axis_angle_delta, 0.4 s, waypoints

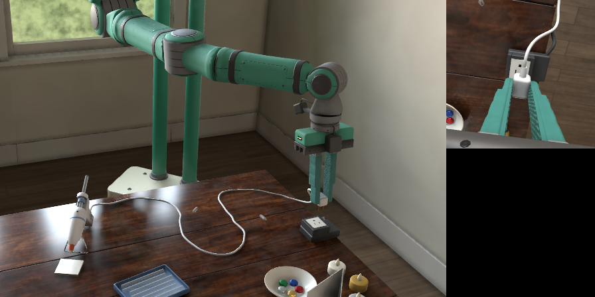R 457 746 1016, 11 11 -99, -71 71 0, 23. Camera 1741 915 1758, -85 -28 -45, -34 94 6

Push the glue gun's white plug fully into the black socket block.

position: 0.5 0.0 -3.1; rotation: 0.75 0.46 -0.48 0.2; gripper: 0.0
